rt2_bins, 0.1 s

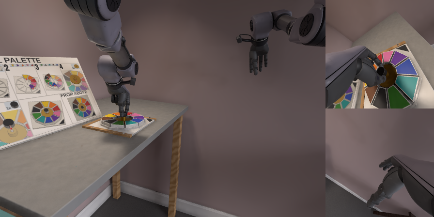R 505 -191 241, 0 -17 -99, 98 -22 4, 96, tips 15 -12 123, 26 105 124, 5 106 125, -16 106 122, -40 102 103. L 303 379 51, 1 1 -100, -100 -1 -1, 11, tips 15 -29 124, 22 -64 125, 5 -45 63, -12 -43 56, -28 -40 51. Base. Camera -475 128 286, 96 10 -25, 12 -99 5

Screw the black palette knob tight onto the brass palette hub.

0 128 128 128 128 128 128 0 128 128 128 128 128 128 128 128 128 128 128 128 128 128 128 128 128 128 128 128 98 255 128 128 128 128 128 128 128 128 128 128 128 128 128 128 128 128 128 128
